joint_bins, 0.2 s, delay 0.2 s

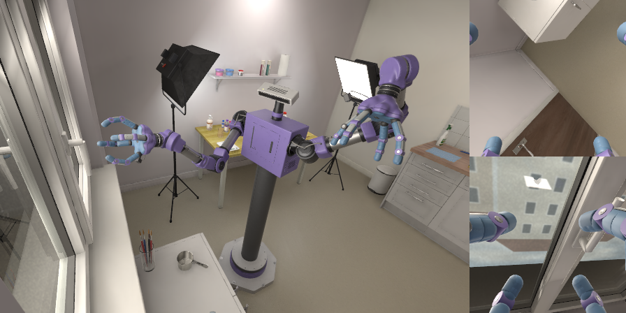R joints 53 -16 80 -5 -33 -51, 911 -107 649, 96 6 26, -19 85 50, 103, tips 0 -62 179, 61 0 179, 0 61 179, -61 0 179. L joints 38 134 92 -95 127 -154, 325 564 759, 43 8 -90, -26 -94 -21, 195, tips 0 110 179, 110 0 179, 0 -110 179, -110 0 179. Camera 1110 734 1065, -63 -60 -50, -73 68 11

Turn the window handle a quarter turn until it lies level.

143 126 111 142 107 148 135 128 128 128 128 128 128 128 128 128 128 128 128 128 128 128 128 128 128 255 128 128 128 128 128 128 128 128 128 128 128 128
